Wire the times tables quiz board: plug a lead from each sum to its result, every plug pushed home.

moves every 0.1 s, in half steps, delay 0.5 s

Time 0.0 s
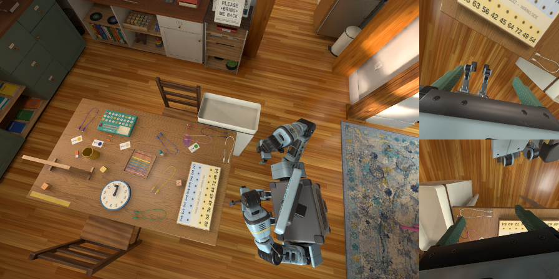C570 R590770326500600500503500400110e655740361 L557770256500600499497501600110e586751195

hold
R500496500e492504509 L500494500
R503484500e479504525 L503482500e506482501
R503470500e474496532 L503468500e508466501
R503456500e476482528 L503456500e511456504
R501448502e478472518 L502448499e515452509
R500446500500500500500e485466510 L500446500e516452510
R500450500e489464506 L498452501e513456510
R500458500e492464506 L498458501500500503500e509458505
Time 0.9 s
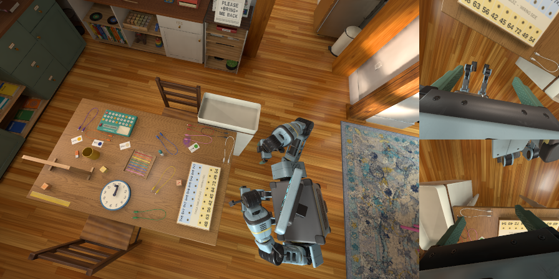C570 R590768326500600500503500400110e653740363 L557767257500600500497500600110e587749195

R499460498e494464505 L500458500e511458504
R499460498e494466502 L500460500500500500500e509460505
R500460500e494466502 L500462500e508462506
R498462501e495466504 L497462500e509460505
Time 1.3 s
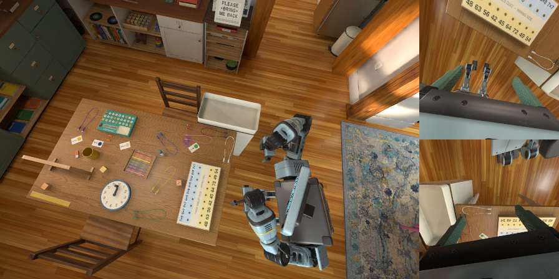C570 R591756326500600500503500400110e648734367 L558756257500600500497500600110e590739197

R497462500e493466504 L497462500e509460505
R497468500e491468505 L497468500e505464503
R497480500e492478506 L497482500e500472497
Re492492506 Le499486496
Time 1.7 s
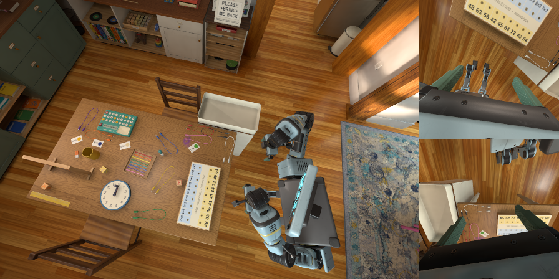C570 R591747326500600500503500400110e646727368 L558747256500600499497501600110e593730198

hold
hold
R500498500500500500500
hold
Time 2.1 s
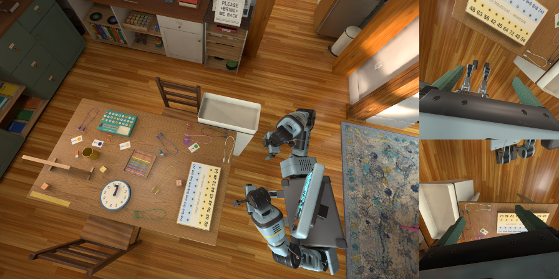C570 R590740326500600500503500400110e645719369 L557740256500600499497501600110e594722200

B501499500
B504496498
B510492494
B516486491
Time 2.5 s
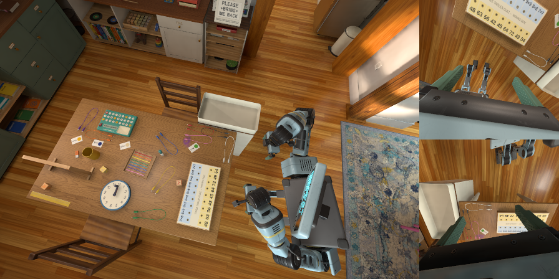C570 R590740326500600500503500400110e644719370 L557740256500600499497501600110e594720199

B522481488
B528476486
B532473483
B536469481
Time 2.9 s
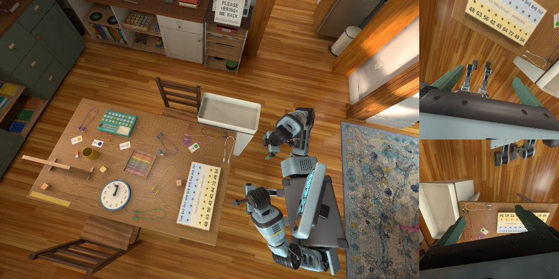C570 R589740327500600500503500400110e644719370 L556739257500600500498500600110e593720200

B539466479
B541464478
B543462477
B544462476
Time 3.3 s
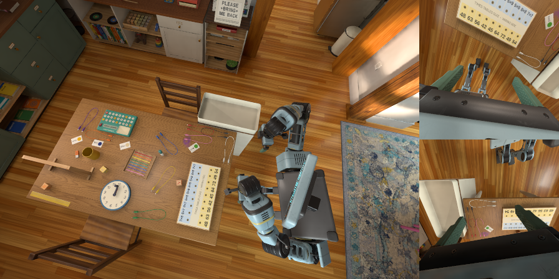C570 R582740339500600500499500400110e639718379 L546739270499600500501500600110e583720210

B543462476
B542463477
B541464478
B539466479
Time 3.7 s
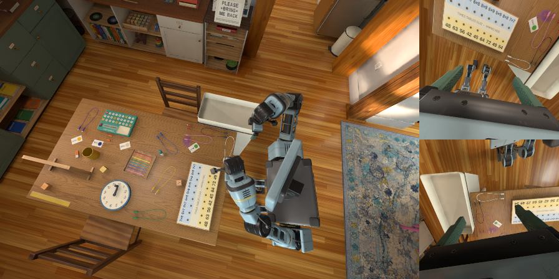C570 R571740359500600500492500400110e630718394 L531740293500600499508501600110e564720229

L500500500 B536469481
B532473483
B527477485
B521481488
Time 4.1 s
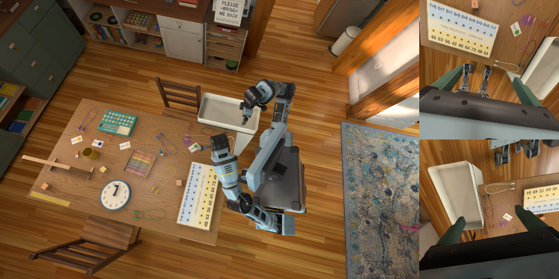C570 R560740382500600500485500401110e622719413 L516740319500600499515501599110e544720253

B516486492
B510491495
B505496497
hold
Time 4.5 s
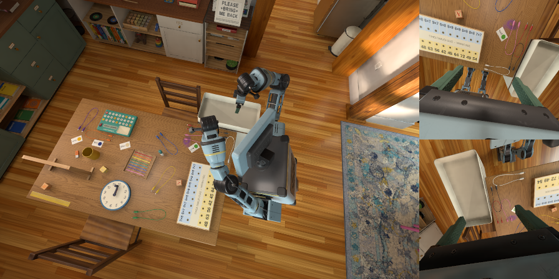C570 R552740401500600500480500402110e616719429 L505740341500600499520501598110e529720274

hold
hold
hold
hold
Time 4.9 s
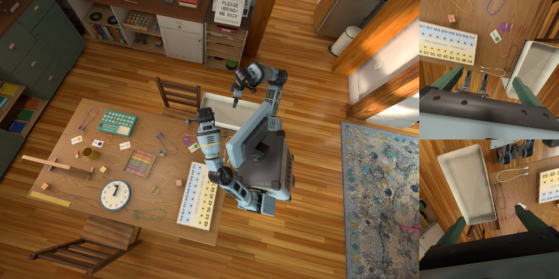C570 R550740409500600500478500402110e614719437 L501740350500600499522501597110e522720284

R482520497
R460542492501498504500
R436566488503496510500
R422580487504494517500
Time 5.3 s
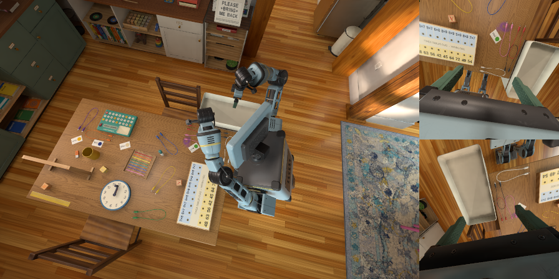C570 R550740409500600500478500403110e614718437 L501740349499600500523501597110e522720284

R413588486505490522500
R409590484503490523460
R409592484502490524460
R409592484503490526460
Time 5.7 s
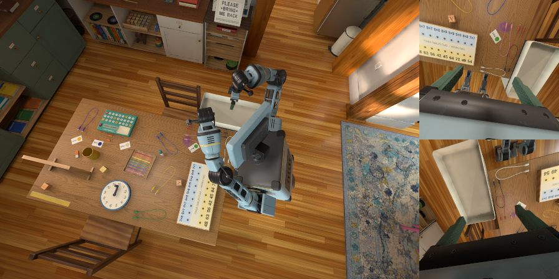C570 R544746408498600501479500402110e612719437 L501740350499600500523501597110e522720285

R409592484503490526460
R411592483503490526460
R411592483502490524470
R411592483500490526500
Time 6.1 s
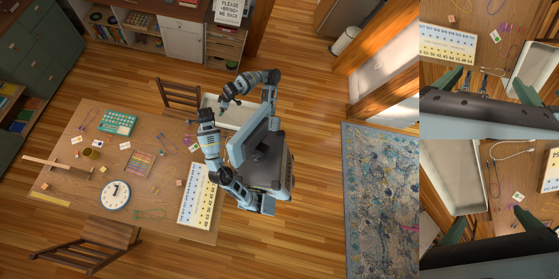C570 R526765404483598503485500401098e604721439 L501740350499600499523501597110e522720285

R411592483500490526500
R412592485500490526500
R414592483500490526500e424550503
R414594483500490526500e421574508
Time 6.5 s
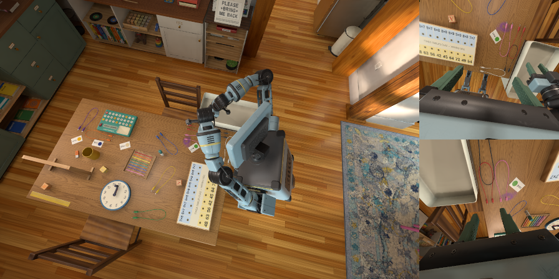C570 R507785400466594503492501400040e593723440 L501740350499600499523501597110e522720285

R415594485499490527500
R416594484499490527500e429582499
R425592484499490524500e440604506
R433588488498492520500e453606505
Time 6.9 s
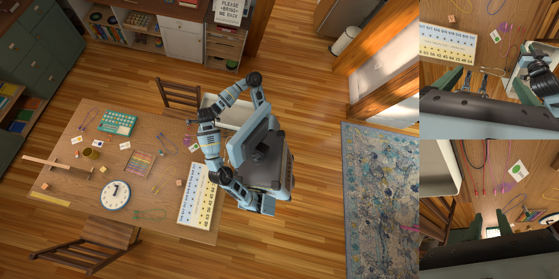C570 R489804396450586500500500400032e577726437 L501740350499600499523501597110e522720285

R449576495499496514500e465582498
R468558496e474556493
R485532497
hold
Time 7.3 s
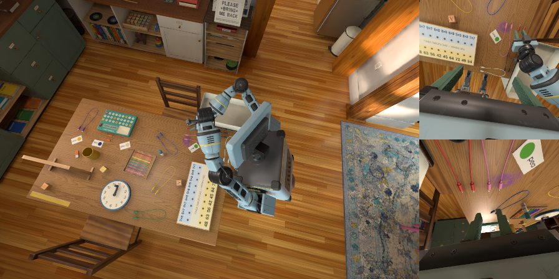C570 R471825392436576495508500400032e561742437 L501739350499600499523501597110e522720285

hold
hold
R506508501500514500500
R512516498500528500500
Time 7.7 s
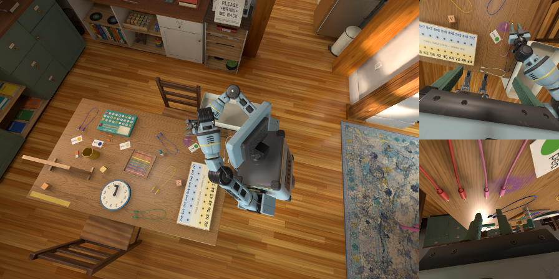C570 R462840390430571492511500401032e552759437 L501740350499600499523501597110e522720285

R513524497501532502500
R513530497501526502500
R509534498500516500500
R503534500
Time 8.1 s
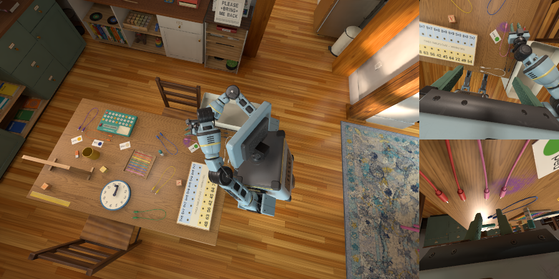C570 R462840390430571493509500400032e551761436 L501740350499600500523501597110e522720285

R500530500
R500526500
R500514500e501516502
R500506500
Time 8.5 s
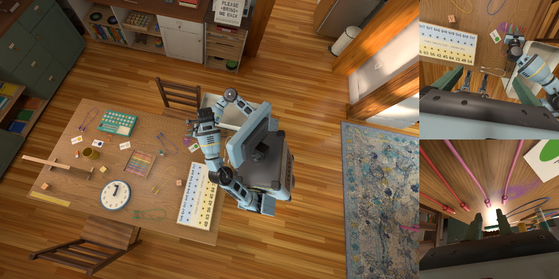C570 R465846390430571508489500401032e548766434 L501740350500600500523501597110e522720285

hold
hold
R500502500
R500506500
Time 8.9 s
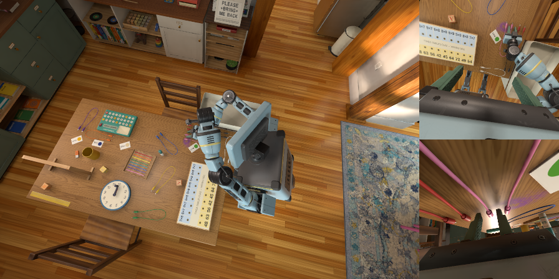C570 R465852390430571509488500401032e547770433 L501740350499600500523501597110e522720285

hold
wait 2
R501490502 L492526496500500503500
R503470503 L482556494502502509500
R507448505 L472586492504504515500
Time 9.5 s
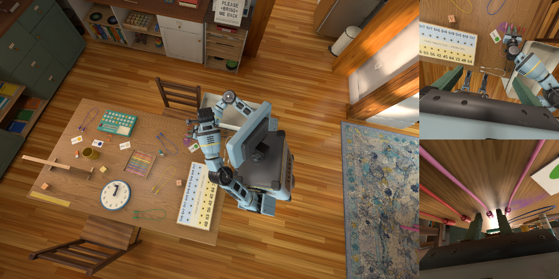C570 R465852390430571509488500401031e547771433 L501740350499600500523501597110e522720285

R515436509 L467604491507506521500
R524428516 L464616494506506523500
R532424523e547458531 L463618497508506525460e462536454
R540428529 L462618501508508525460e468536464
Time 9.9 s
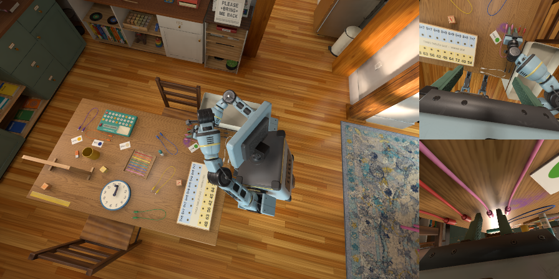C570 R465852390430571509488500401032e547771434 L501741349499600499523501597110e521721283

R545432533 L460616505508508525460e471540475
R549436535 L458616512509506524460e474542488
R553440536 L457614520509506524460
R555442538 L455610530509506524473
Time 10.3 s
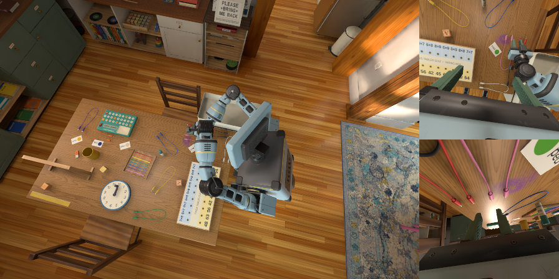C570 R469836393430571509488500401032e552762437 L493766348482598504527501596109e511727271

R556446539 L453606541509508524500
R558450542 L452596561510508525500
R560452544 L450584578510506525500
R561454543 L452574589510506525500
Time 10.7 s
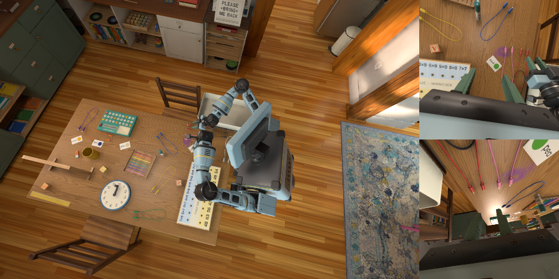C570 R479822400430571509488500401032e566754445 L484792349465593511531500595052e504736266

R560456541 L453570591510506525500
R553462536 L459574583511506522500
R545470533 L467578566508504519500
R537476526 L478570542505502512500
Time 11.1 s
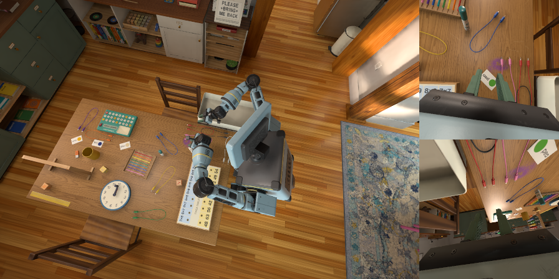C570 R491810409430570509488500401032e584752452 L474813359450585519537500593032e501747272

R529482520 L488556523
R515490511 L494532508503500503500
hold
hold
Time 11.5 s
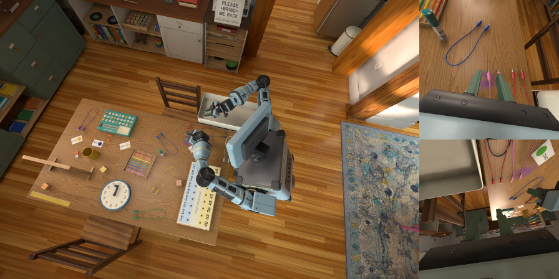C570 R502802416429570509488500401032e603758456 L465828375439575527540500591032e503762288

R500500500
hold
hold
hold
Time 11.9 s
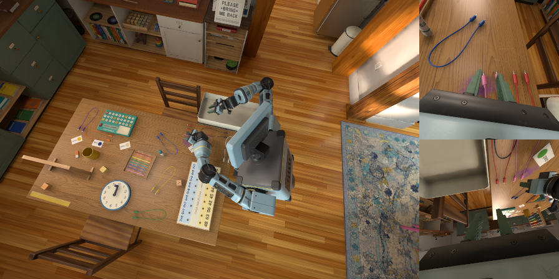C570 R508798421430570509488500401032e612765457 L462840382435571529542500591032e506772294

R500500503
R502500509
R503500513500502500500
R502500519500506500500
R503500523501506502500
R506500526501506502500
R507500530500508500500
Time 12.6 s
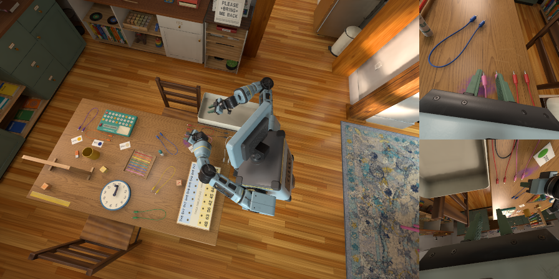C570 R508798421430570509487500401032e612765457 L462840381435570529542500591032e506772294

R506502532500508500500
R506504532500508500500
R507506530500508500500
R506508529498508501500
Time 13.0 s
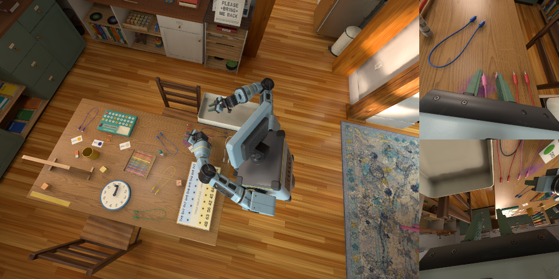C570 R509798426430570512484501401032e614767457 L462840381435570529541500591032e506772294

R503510526498506501500
R501512523498506501500
R497514518497504500500
R493514514497502500500
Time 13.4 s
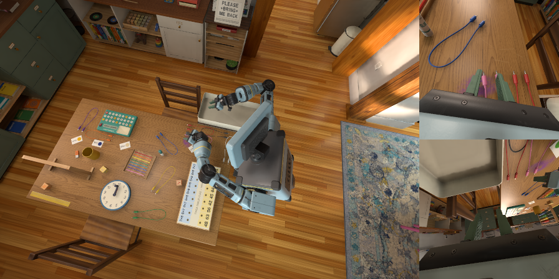C570 R510798431430570515479501402032e617771457 L462840381435570529542500591032e506772294

R489514506497500500500
R487514500497500500500e491496502
R483512496497498500500e487486503
R480512491497496500500e481474502
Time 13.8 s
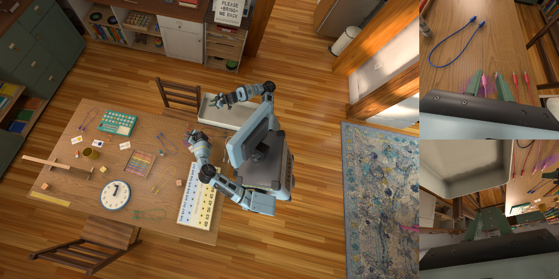C570 R511801438431570518474499404032e619774456 L462840381435570529542500591032e506772294

R476508486500494500500
R476510484500494500500
R475506479500494500500 L501502502
R474502478502492499500
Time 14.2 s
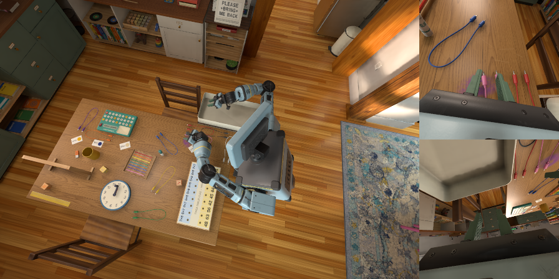C570 R508804439431570517474497404032e618774457 L462840381435571529542500591032e506772294

R475500476502492499500
R477500478503492500500
R478500479503492500500
R482498481503494500500
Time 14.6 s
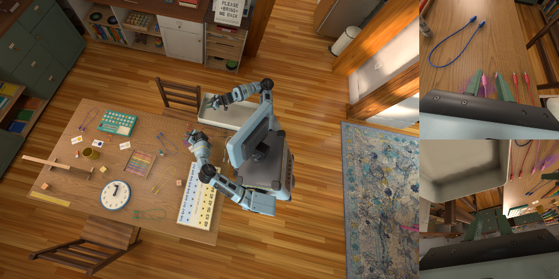C570 R504806436430570514477496403032e614768457 L462840381435570529541500591032e506772294

R484498484502496499500
R487498487502496499500
R492498491503496500500
R495498494
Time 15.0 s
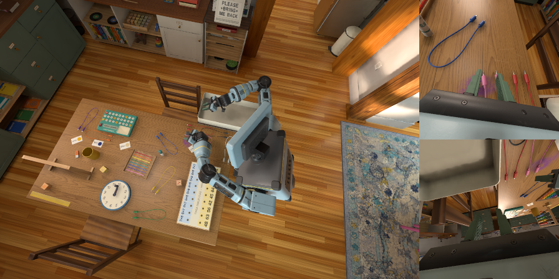C570 R498806431430571511483498401032e607762457 L462840382435570529541500591032e507772295

hold
hold
hold
hold
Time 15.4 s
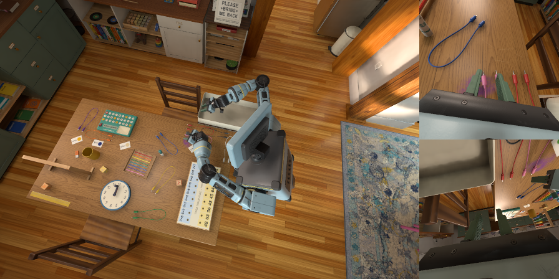C570 R495806427430571509487500401032e602758456 L462840382435570529541500591032e507772295

hold
R499498498
hold
R499498498
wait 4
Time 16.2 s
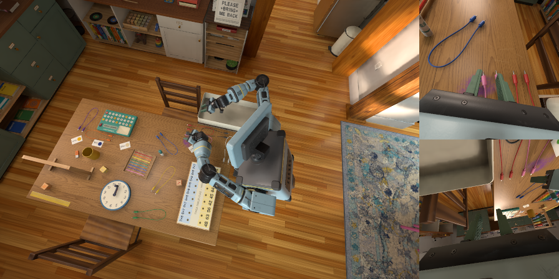C570 R495805427430571509487500401032e601757456 L462840382435570529542500591032e507772295

R503500503
R504498507
R506498513500502500500
R507496518502504499500e511500501
R509496521503506500500e513496500
R512496524503506500500e518498500
R514496527501508502500e521504501
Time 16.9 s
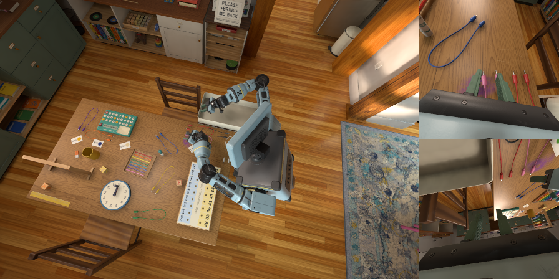C570 R494805427430571509487500401032e602757456 L462840382435570529541500591032e507772295

R516494531501508502500e521510501 L500500500
R517496533503508500500e521510501
R518498532502508499500e521512501
R517498530500508500500e524512501
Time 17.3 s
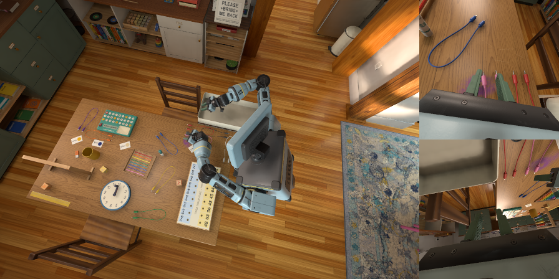C570 R496804430430570512485501401032e604757456 L462840382435570529541500591032e507772295

R519498529500510500500e521516501
R517500527500508500500e521518501
R518504524498508501500e520518499
R515504521498506501500e517520499
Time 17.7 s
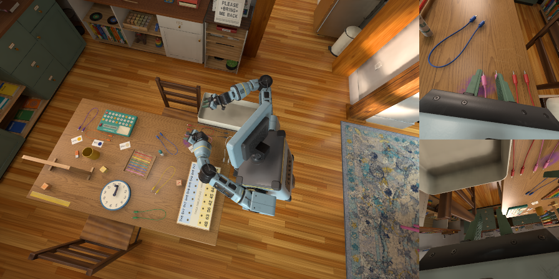C570 R499803437430570517479503402032e609759456 L462840382435570529542500591032e507772295

R513506515497506500500e514530501
R510508510e508530501 Le500500500
R507510505497504500500e507528502
R502510499496502501500e503528500
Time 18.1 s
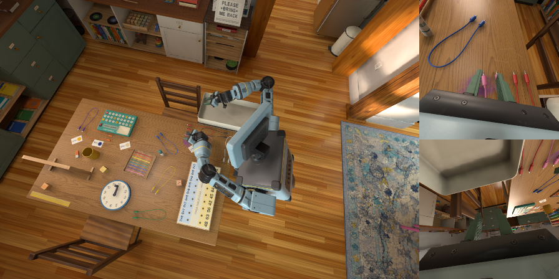C570 R503803443432570521474503404032e613762457 L462840382435570529542500591032e507772295

R499510496496500501500e498530501 Le502500499
R495508491497498500500e493530501 Le501500502
R492506484497496500500e484530500
R488506479497496500500e486530501
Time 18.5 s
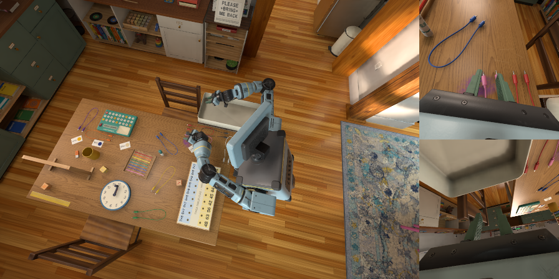C570 R506804446432570522470501405032e617768457 L462840382435570529542500591032e507772295

R485506476497494500500e483526501
R485504476497494500500e476522499
R483500473500492500500e477518501
R483498473500492500500e477514501
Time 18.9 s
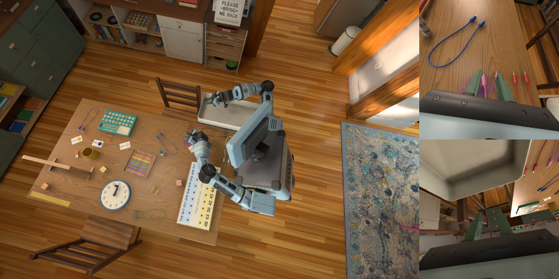C570 R505806446432570520469498405032e616774457 L462840382435570529541500591032e506772294

R481498471500492500500e474512500
R483496473502492499500e474508500
R483496473502492499500e474508500
R484496474503492500500e476506499
